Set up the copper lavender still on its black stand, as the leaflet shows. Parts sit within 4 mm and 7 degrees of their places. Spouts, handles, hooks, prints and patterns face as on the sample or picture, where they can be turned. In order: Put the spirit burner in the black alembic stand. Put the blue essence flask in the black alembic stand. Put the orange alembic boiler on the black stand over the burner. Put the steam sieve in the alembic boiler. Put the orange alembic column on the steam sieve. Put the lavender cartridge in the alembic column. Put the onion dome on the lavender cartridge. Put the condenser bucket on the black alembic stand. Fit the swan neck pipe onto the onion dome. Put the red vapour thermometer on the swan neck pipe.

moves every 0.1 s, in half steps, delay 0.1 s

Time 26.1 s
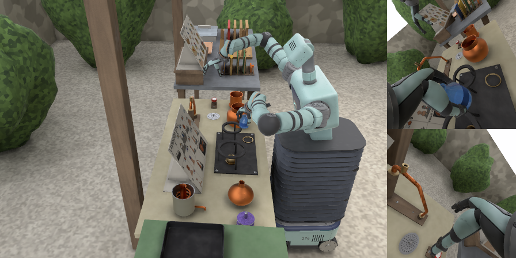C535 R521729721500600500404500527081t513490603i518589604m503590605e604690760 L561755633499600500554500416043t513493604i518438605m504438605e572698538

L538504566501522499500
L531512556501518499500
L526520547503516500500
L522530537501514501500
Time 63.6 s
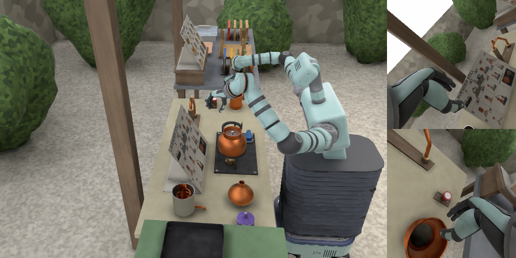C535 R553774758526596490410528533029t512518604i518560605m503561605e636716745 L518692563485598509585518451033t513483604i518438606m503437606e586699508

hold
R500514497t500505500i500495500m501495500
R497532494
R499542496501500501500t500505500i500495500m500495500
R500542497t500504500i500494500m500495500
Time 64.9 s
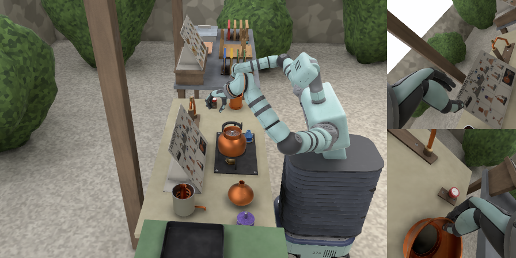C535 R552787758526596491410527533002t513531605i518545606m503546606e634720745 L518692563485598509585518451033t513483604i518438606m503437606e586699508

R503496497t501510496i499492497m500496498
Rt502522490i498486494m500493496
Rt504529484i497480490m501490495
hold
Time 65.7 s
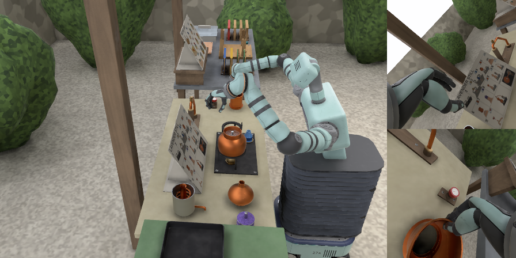C535 R552786758525596491410527534000t513532604i518541605m505543605e634719745 L517692563485598509585518451033t513483604i518438606m503437606e586699508

R498464469
R494454448
R492448430499500499500
R491446418
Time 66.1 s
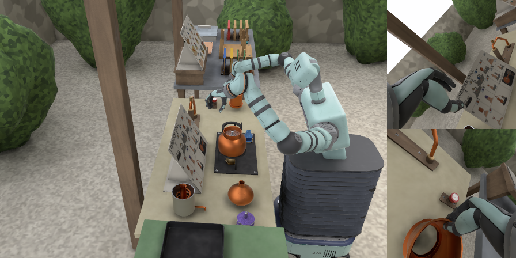C535 R552780751525596491410526534000t513532604i518541605m505543605e635717745 L518692563485598509585518451033t513483604i518438606m503437606e586699508

R488444406
R488442404
R487442402e461498491
R488444401
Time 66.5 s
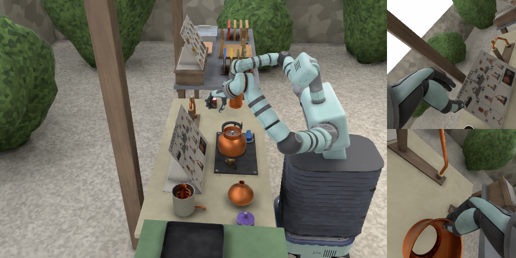C535 R549769732525596491410526534000t513532604i518541605m505543605e633716744 L518692563485598509585518451033t513483604i518438606m503437606e586699508

R488444401
R487446402
R487446402
R488446401
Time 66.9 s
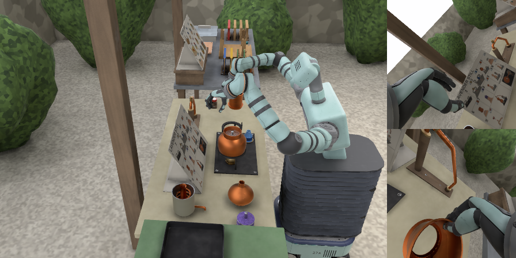C535 R546758710525596491410527534000t513532604i518541605m505543605e622715741 L518692563485598509585518451033t513483604i518438606m503437606e586699508

R490446402
R490446402
R487446402
R487448402
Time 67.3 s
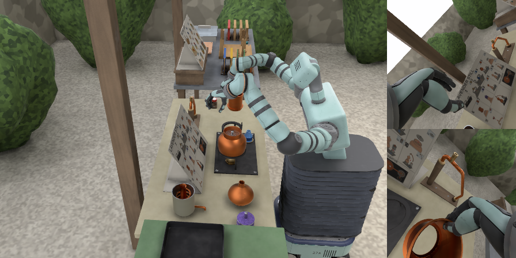C535 R543747688525596491410527534000t513532604i518541605m505543605e608712734 L517692562485598509585518451033t513483604i518438606m503437606e586699507

R490448402497500500500
R490450402
R490450402t505528485
R488452401
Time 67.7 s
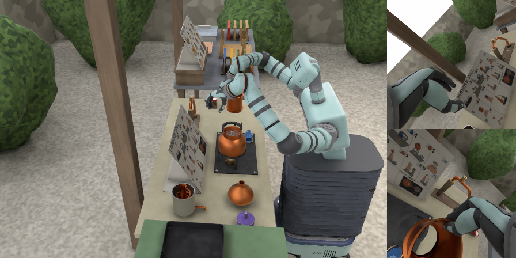C535 R539737666525596491410527533000t513532604i518541605m505543605e595705721 L517692562485598509585518451033t513483604i518438606m503437606e586699507

R488454401
R488458401
R488460401e464480407
R490466405
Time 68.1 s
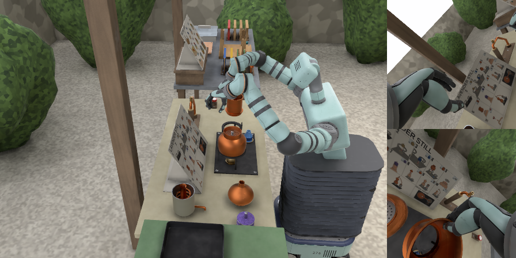C535 R536728644525596491410527533000t513532604i518541605m505543605e586696702 L517692562485598509585518451033t513483604i518438606m503437606e586699507

R491474412
R493482423
R495488433
R494498445
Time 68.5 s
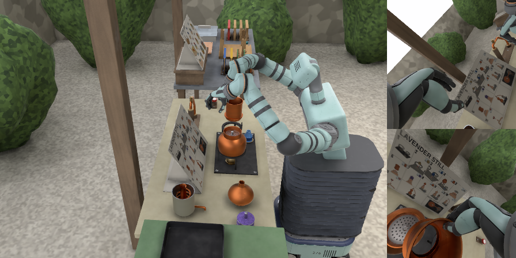C535 R534723623525596491410527534000t513532604i518542605m505543605e581692683 L517692562485598509585518451033t513483604i518438606m503437606e586699507

R494508456
R496520470
R499526482
R500524492
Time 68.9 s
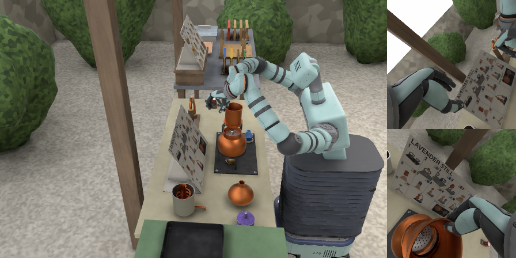C535 R532725612525596491410527533000t513532604i518542605m505543605e580693672 L517692562485598509585518451033t513483604i518438606m503437606e586699508

R503516500
R504506502
R503498503
hold
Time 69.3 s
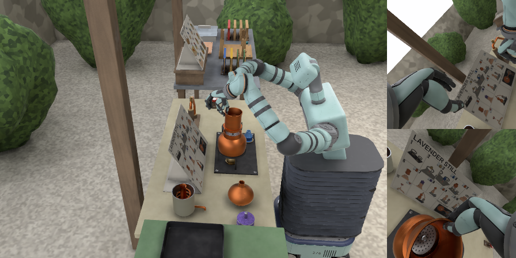C535 R532730611525596490410526533000t513532604i518542605m505543605e578696672 L517692562485598509585518451033t513483604i518438606m503437606e586699508

Rt505529484i497483491
hold
hold
R504494504
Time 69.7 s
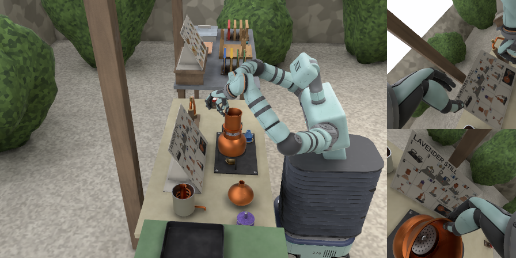C535 R531730611525596490409527533000t513532604i519542605m505543605e578696672 L517692562485598509585518451033t513483604i518438606m503437606e586699507

R506494506
R506494506
hold
hold
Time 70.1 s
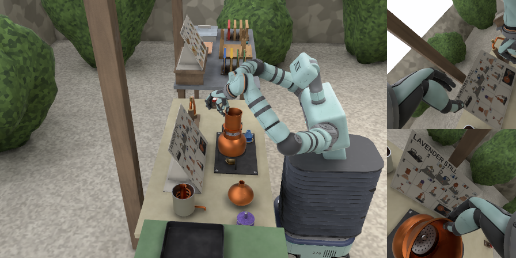C535 R532731611525596490409526533000t514533604i519542605m505543605e578696673 L517692562485598509585518451033t513483604i518438606m503437606e586699508

R504506502502500496500e493516493
R506520500504500496500e490522490 Le501496501
R503522500
R504514502
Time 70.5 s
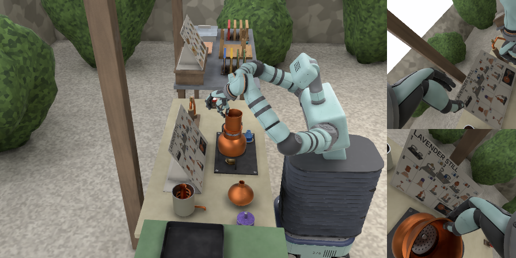C535 R532733611526596492410527534000t514533604i519542605m505544605e577698672 L517692562485598509585518451033t513483604i518438606m503437606e587698507

R504512502
R504508502
R504502502
R503496503
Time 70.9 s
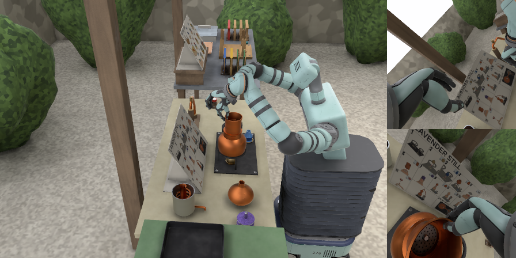C535 R532738611526596492410527534000t514533604i519542606m505544605e577700673 L517692562485598509585518451033t513483604i518438606m503437606e587698507

hold
hold
R504494502t503515494i498491496m499495497 L512496486500496500500m500501500
Rt500501500i500499500m500499500 L521498469500492500500
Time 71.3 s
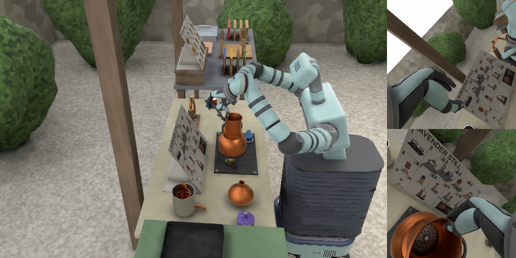C535 R532738611526596492410527534000t514533604i519542606m505544605e577700673 L518692562485598509585518451033t513483604i518438606m503437606e587698507

R504492502t500499500i500501500m500501500 L530500450500488497500
R504488502t500499500i500501500m501502500 L536502436500484497500t500499500
R504476502t500498499i500501499m500502499 L537504432500480497500
R503460503t500498500i500504500m501503500 L537508432500478497500
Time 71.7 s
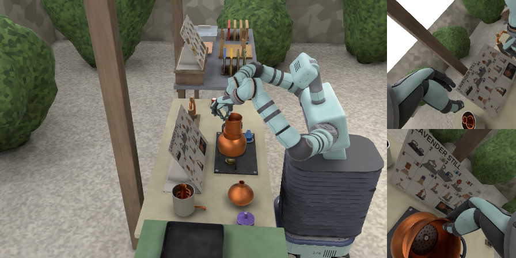C535 R532736611526596492410527534002t514530604i519544606m506546605e577700673 L524694549485599508590517461033t513483604i518438606m503438606e594699500

R503452503t500491500i500513499m500508500 L537514434500476497500
R501452504t499486500i500520498m499514500 L534518437499474496500
R497460517500500503500t499487500i499521498m498514500 L531520440499474496500
R488472534497500506500t499492500i499511499m498510500 L530524444502474496500
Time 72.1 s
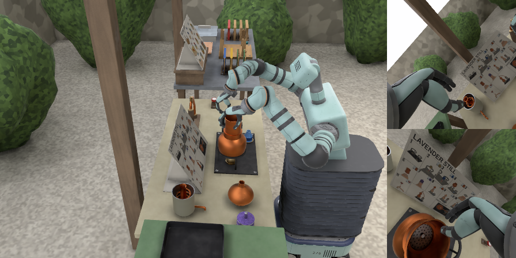C535 R532727612526596492410527534023t513520604i519557605m505556605e579695671 L531698534486599505597515479032t513483604i518438606m503438606e606701492

R477482555496498507500t500497500 L528530448502474496500
R470488573496496510500 L530534450499472496500
R464492587491496514500 L528536451499472496500
R459496597488496517500e501546582 L525540454500472494500
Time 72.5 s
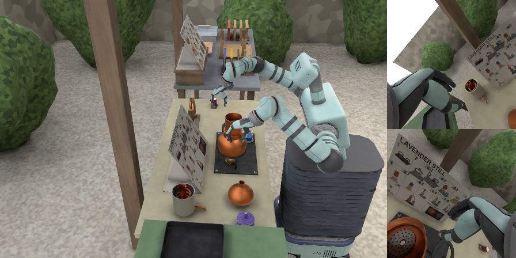C535 R526724625520597489408523531035t513515604i518564605m504563605e579696680 L537706522488599503599512500032t513483604i518438606m503438606e618703486

R458502601488494520500 L524544458500470494500
R456506602488494520500 L522550460500470497500
R457508599488494520500 L521554464500470497500
R458508598487494521500 L521554467500470494500
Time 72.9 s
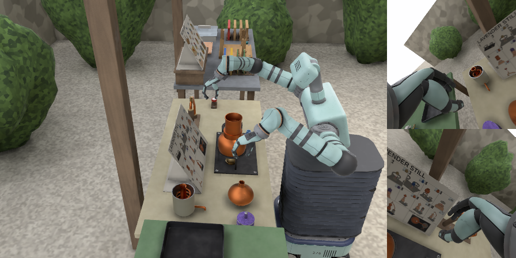C535 R515725647507598480404512525035t513515604i518564605m504563605e581706700 L542717512490599501597509523032t513483604i518438606m503438606e630704484

R459508599485494522500 L518558469500470494500
R458510601487494521500 L515562472500470497500
R458512601488496520500 L515566475500470497500
R458512598488496520500 L515570478500468494500
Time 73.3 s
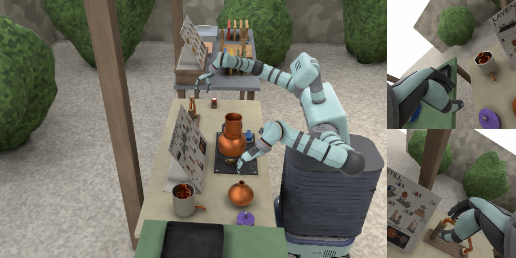C535 R504728668493595470402499520035t513515604i518564605m504563605e586716714 L546732505493600500589506545032t513483604i518438606m503438606e637703484

R460512594490494518500 L512574480500468494500e487506498
R461512590491496517500 L509578483502470496500
R467512576493498513500 L507580485500470497500
R474508560496498510500 L507582487500472497500
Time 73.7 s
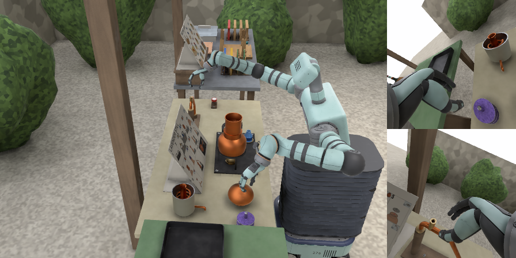C535 R494731689482591462402488517035t513515604i518564605m504563605e590724721 L548750500497600500576502565032t513483604i518438606m503438606e637704484

R483504541 L506586492500474497500
R491502525500500503500 L506586494500476497500
R497500511 L504574496500480497500
L504558499500486497500
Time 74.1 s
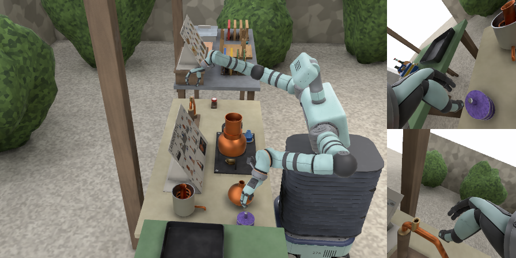C535 R490732697479589460403485516035t513515604i518564605m504563605e590726721 L549769498499600500562501578032t513483604i518438606m503438606e630705484

L504540499500492500500
L503524500500496500500
L501510501
R503496500
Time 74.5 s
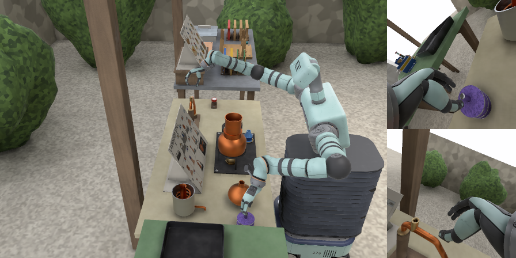C535 R490732697479590461403485517035t513515604i518564605m504563605e590726721 L549778498500600500557500582032t513483604i518438606m503438606e625707484

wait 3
L503496500
hold
R503496497
hold
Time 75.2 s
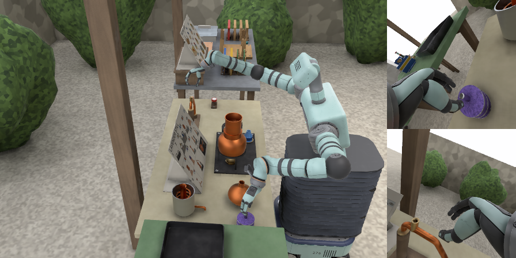C535 R490732697479590461403485517035t513515604i518564605m504563605e590726721 L549778498500600500558500582032t513483604i518438606m503438606e625708484

hold
hold
L500510500t500495500i500507500m500506500
L499522501
L499528501i500507500m500506500
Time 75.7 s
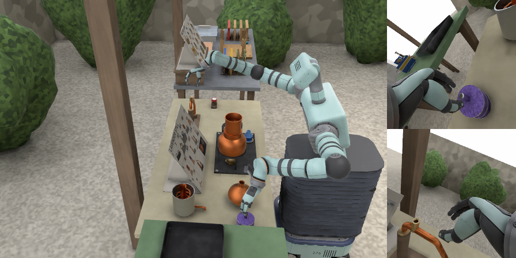C535 R490732696479590461403485517035t513515604i518564605m504563605e590726720 L549779498500600500557500582030t513482604i518439606m503439606e624708484

L500530500t500496500i500507500m500506500
L501522501t500496500i500507500m500506500
L503512500t500496500i500507499m500506499
L503504500t500496500i500507499m500506499
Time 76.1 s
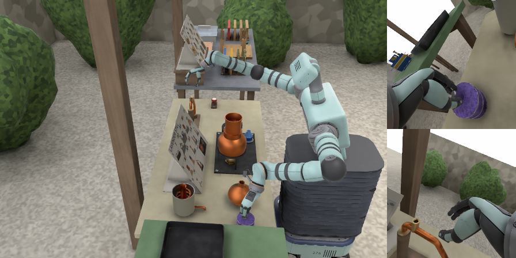C535 R490732696479590461403485517035t513515604i518564605m504563605e590726720 L548786498500600500558500582016t513476605i518448606m503447606e622710484

Lt500495500i500507500m500506500
Lt500501500i500501500
Lt500501500i500500499m500505500
Lt501495499i500507498m500501500
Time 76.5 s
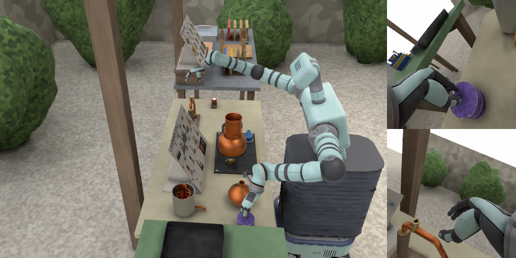C535 R490732697479590461403485517035t513515604i518564605m504563605e590726721 L548787498500600500558500582009t512475605i518452607m503454606e621710484

Lt501489497i499509497m500500499
Lt501487497m500500499
Lm500501499
Lt502490497
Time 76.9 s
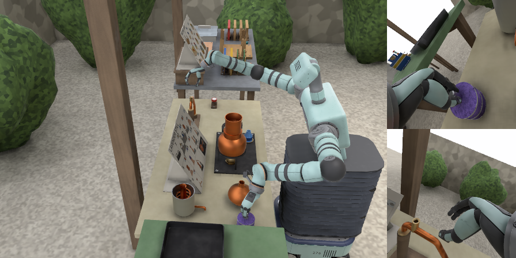C535 R490732696479590461403485517035t513515604i518564605m504563605e590726720 L548787498500600500558500582007t512474605i518454606m503454605e621710484

Lm501502499
hold
L501498501
hold
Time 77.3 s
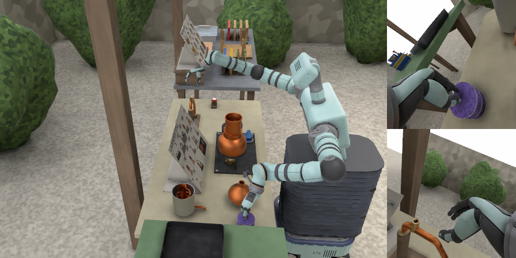C535 R490732696479590461403485517035t513515604i518564605m504563605e590726720 L548787498500600500558500582007t512474605i517454606m504454605e621710484

hold
L501488501
L500480503
L490472507500502500500t501489497i500509496
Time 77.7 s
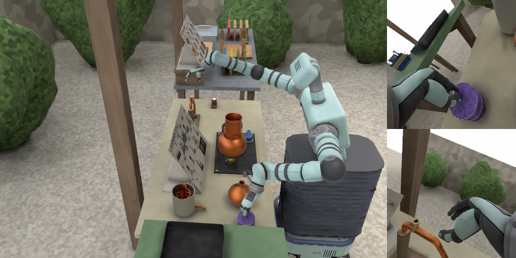C535 R490732696479590461403485517035t513515604i518564605m504563605e590726720 L548786499500600500557500582007t513474604i517454607m504454605e621710484

L477464516500506500500m500503498
L460456530500508500500t501488497
R501498501 L447452540500510500500t502487496i499509496
L438450545500514500500
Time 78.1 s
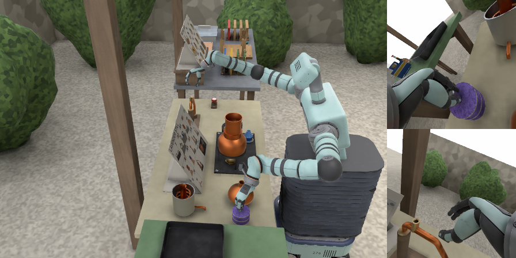C535 R490732696479590461403485517035t513515604i518564605m504563605e590726721 L541778503501600500561500579006t512473604i519455606m504454605e618711484

L438452548500514500500i498509497m500504498e443506518
L447456545500514503500e446504521
L457458541500514503500
L466458543500514500500
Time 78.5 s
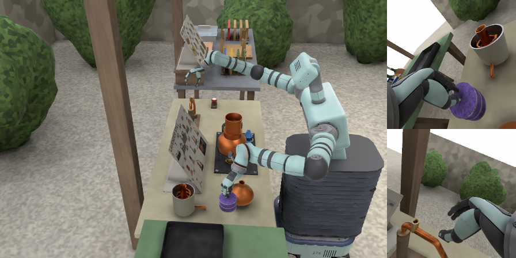C535 R490732697479590461403485517035t513515604i518564605m504563605e590726720 L528769513500600500569500572006t512473604i518454606m503454605e607712488

L471454547500514500500
L478450552501514501500
L484448559501516501500
L490442565499518501500
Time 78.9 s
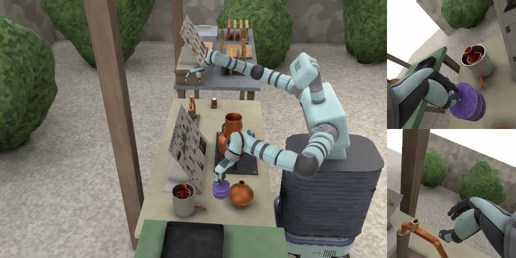C535 R490732697479590461403485517035t513515604i518564605m504563605e590726720 L521759524501600500577499564006t512473604i518454606m503454605e600712491

L497438569499520501500
L504436574500522500500
L508434575501524499500
L512432577501524501500
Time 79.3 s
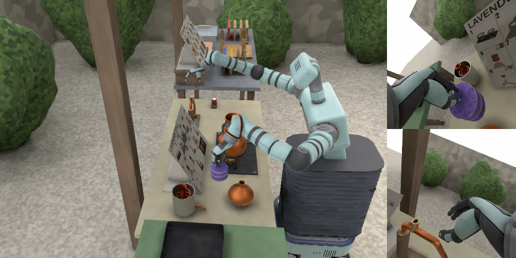C535 R490732697479590461403485517035t513515604i518564605m504563605e590726720 L520746540500600499586500550006t512473604i518454606m503454605e593709496

L518430580501524501500
L524430580501526499500
L525430578501526499500
L526432577500524500500
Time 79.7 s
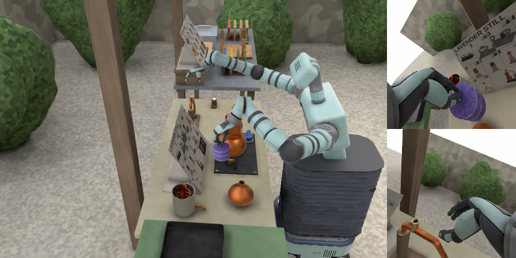C535 R490732697479590461403485517035t513515604i518564605m504563605e590726720 L524731558500600500595500533006t512473604i518454606m503454605e588704503

L529432577500522500500
L531434579500522500500
L531436579500522500500
L532438580501522499500
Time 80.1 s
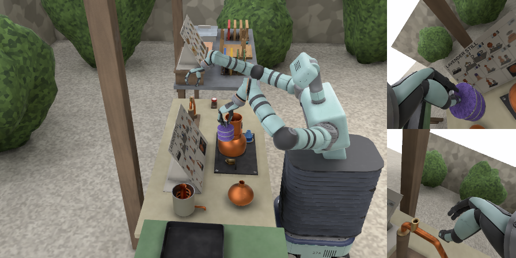C535 R490732697479590461403485517035t513515604i518564605m504563605e590726720 L530717575500600499599500515006t512473604i518454606m503454605e583697512

L532440580503520500500
L529448577501518501500
L528458573500516500500
L527468566500512500500
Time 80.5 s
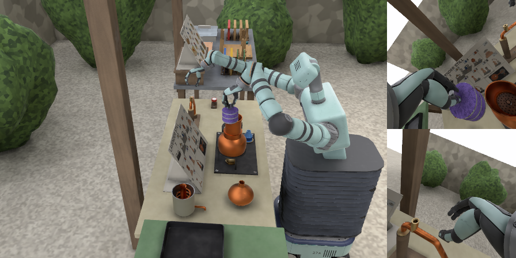C535 R490732697479589461403485517035t513515604i518564605m504563605e590726720 L536705593501600500600499501006t512473604i518454606m503454605e580688525

L524480557501510501500
L520496544501508501500i499511496
L516508534
L511520523501504499500
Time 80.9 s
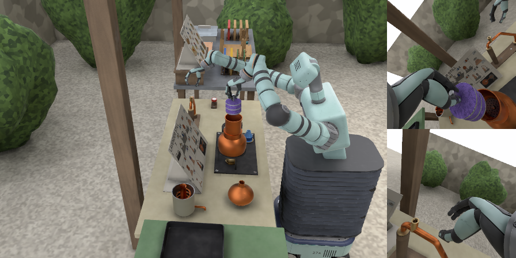C535 R490732697479589461403485517035t513515604i518564605m504563605e590726720 L541702605500600499600500494006t512473604i518454606m503454605e579684534

L508530514501506499500
L506528506
L503520500
L503508497
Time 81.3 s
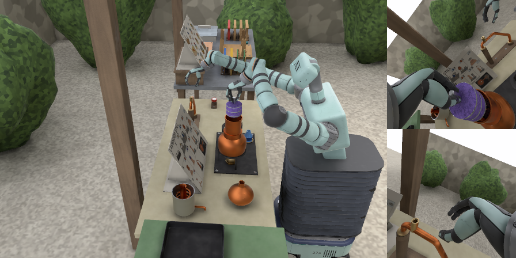C535 R490732697479589461403485517035t513515604i518564605m504563605e590726720 L542709609501600500600499491006t512473604i518455606m503454605e577686536

hold
hold
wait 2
L503498497
L502498496
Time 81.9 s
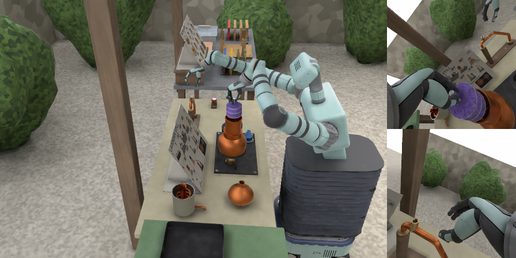C535 R490732697479589461403485517035t513515604i518564605m504563605e590726720 L542710609501600500600499491006t512473604i518455606m503454605e577687535

hold
L503496497
hold
hold
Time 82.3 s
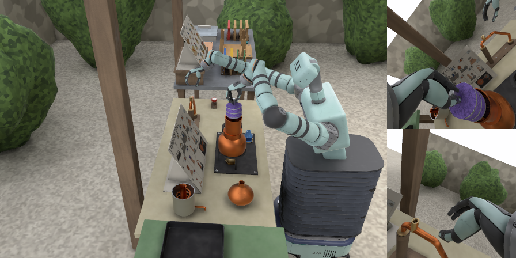C535 R490732697479589460403485517035t513515604i518564605m504563605e590726720 L542710608501600500600499491006t512473604i518455606m503454605e576687535

L506510497507500504500
L507528496511502506500
L506538494508502503500
L502542496e485534490
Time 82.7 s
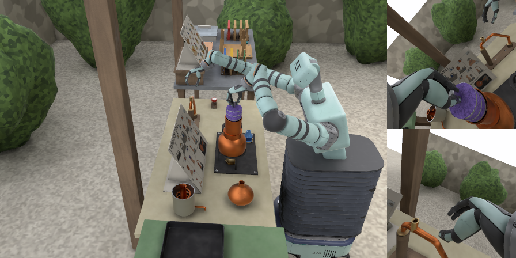C535 R490732697479589460403485517035t513515604i518564605m504563605e590726720 L542714608498600505600502490006t512473604i518455606m503454605e576690532

L501542499e483534497
L503542500
L503542500
L503540497t503488497
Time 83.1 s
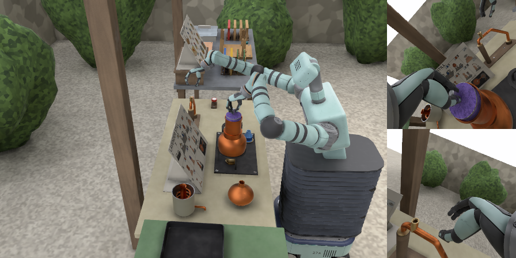C535 R490732697479589460403485517035t513515604i518564605m504563605e590726720 L542725608498600506600503490006t512473604i518455606m503454605e573696530

L503534497
L503524497
L501516499
L503510500
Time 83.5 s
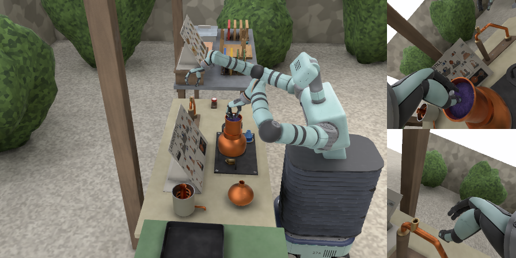C535 R490732697479589461403485517035t513515604i518564605m504563605e590726720 L542732608498600506600502490006t513473605i518455606m503455605e572700529

L503504500
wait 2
Lt502490497i499508497m500502499
Lt501497499i500503499m500501500
L503496497t500501500i500499500m500499500
L503492497t500501500i500499500m500498500
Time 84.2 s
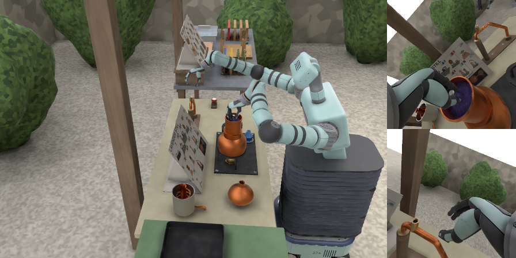C535 R490732697479589461403485517035t513515604i518564605m504563605e590726720 L542733608498600506600502490006t513473605i518454606m503454605e572701529

L501478499t500502500i500498500m500498500
L501460499t500502500i500498500m500497500
L504452496t500505500i500493500m500494500
L503456489500498500500t500506500i499490499m500491500
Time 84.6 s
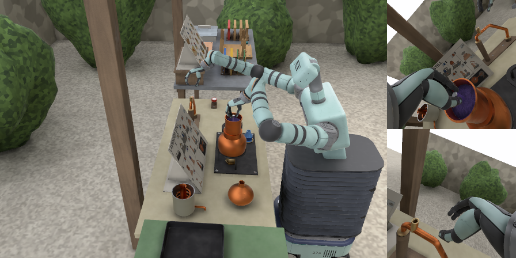C535 R490732697479589461403485517035t513515604i518564605m504563605e590726720 L542729608498600506599502490011t513476605i519452606m503452605e573698529

L504470472500496500500t500503499
L504486452499496499500t500500499
L503504431499496496500t500498500i500498500
L504520414499494496500
